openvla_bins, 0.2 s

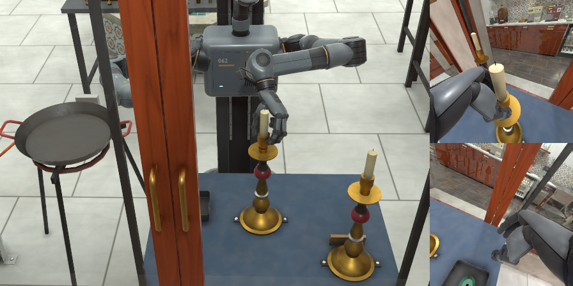R -135 68 1625, 28 78 56, -11 60 -79, 40, tips 17 18 124, 26 75 125, 6 75 125, -13 41 67. L 145 -20 1581, -30 92 26, -74 -40 54, 41, tips 17 -18 124, 26 -75 124, 6 -75 125, -13 -41 67. Base. Camera 1314, -3 -79 -61

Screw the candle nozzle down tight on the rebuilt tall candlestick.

128 128 128 128 128 128 107 128 128 128 128 128 128 128 128 128 128 128 128 128 128 128 127 67 81 108 128 128 128 128 128 128 128 128 128 128 128 128 128 128 128
